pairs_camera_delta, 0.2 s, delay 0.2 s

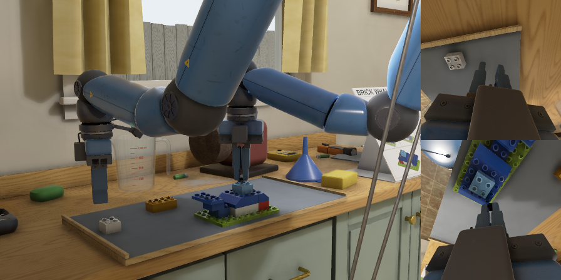R 70 77 1020, 2 99 14, -99 -1 16, 8. L -229 116 945, 2 99 13, -30 -12 95, 21. Base. Camera 303, -2 -99 -14

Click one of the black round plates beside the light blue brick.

R: position x=+4 y=+5 z=-7 rotation rx=-0.5 ry=-1.8 rz=-0.4 grip=-8 | L: position x=-1 y=+1 z=+1 | base forward=+0 left=+0 turn_left=+0.0
